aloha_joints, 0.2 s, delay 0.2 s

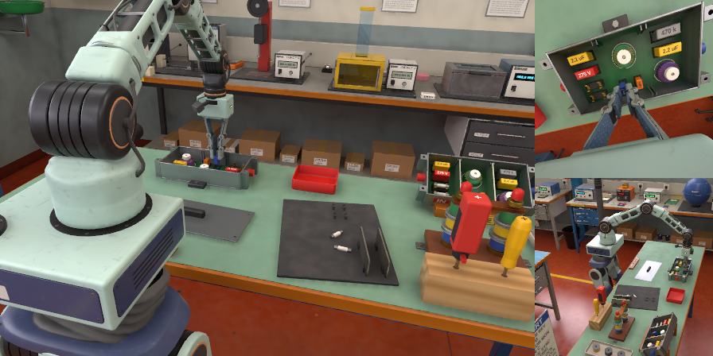R joints -7 59 -4 69 4 53 3, 652 49 63, 0 0 -100, 1 100 0, 11. Torso joints 445. Base. Camera -426 -371 555, 87 20 -45, 24 -97 3
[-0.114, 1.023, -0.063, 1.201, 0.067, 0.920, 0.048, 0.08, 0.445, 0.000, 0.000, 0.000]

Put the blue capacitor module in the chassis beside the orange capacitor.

[-0.112, 1.039, -0.062, 1.192, 0.067, 0.914, 0.046, 0.00, 0.445, 0.000, 0.000, 0.000]
